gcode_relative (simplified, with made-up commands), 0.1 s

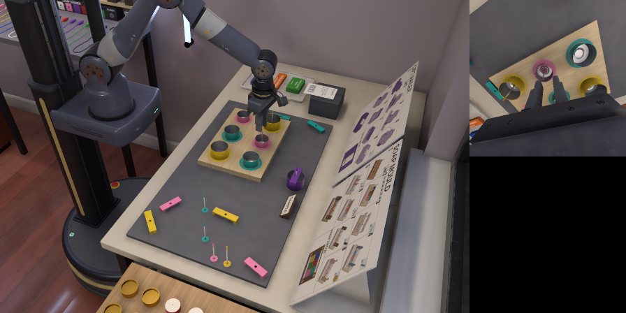R 573 99 118, 0 0 -100, -17 -99 0, 23. Base. Camera 915 -949 971, -29 69 -67, 92 38 0

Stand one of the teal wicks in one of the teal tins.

G91 G1 X-3.6 Y-19.4 Z5.5
